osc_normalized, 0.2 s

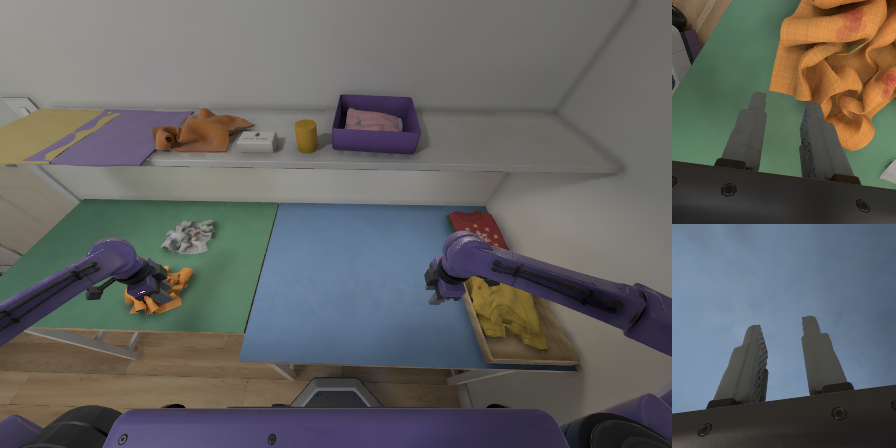R 377 -269 115, 0 0 -100, -100 5 0, 31. L 397 508 70, 0 0 -100, 88 48 0, 31. Base. Head 0 50. Camera 128 0 715, 64 0 -77, 0 -100 0

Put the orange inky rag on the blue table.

[0.000, 0.000, 0.000, 0.000, 0.000, 0.000, 0.34, -0.003, 0.002, -0.005, -0.008, 0.009, -0.002, 0.35, 0.000, 0.000, 0.000, 0.000, 0.000]
